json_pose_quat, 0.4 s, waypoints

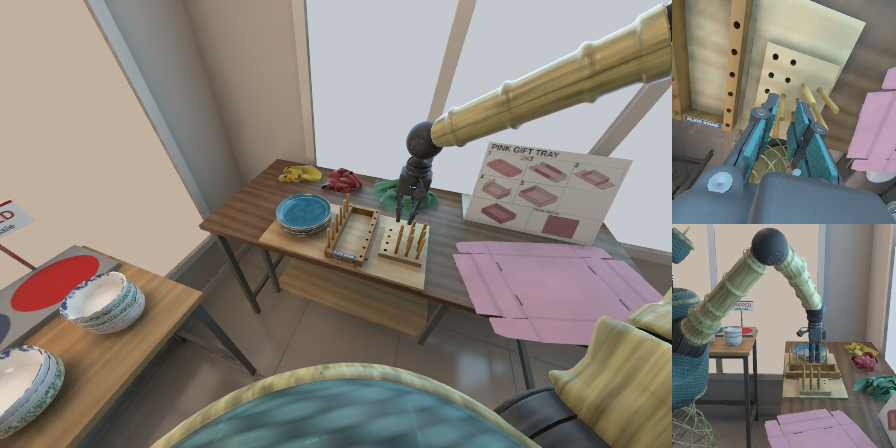R 607 -326 160, 0 -1 -100, -52 -86 1, 22. Base. Head -11 43. Camera 132 -16 610, 72 -14 -68, -19 -98 0
{"arm": {"position": [0.607, -0.326, 0.160], "rotation": [0.004, 0.963, -0.269, 0.003], "gripper": 0.022}, "base": [0.000, 0.000, 0.000], "head": [-0.190, 0.751]}

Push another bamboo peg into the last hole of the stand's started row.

{"arm": {"position": [0.607, -0.328, 0.119]}}
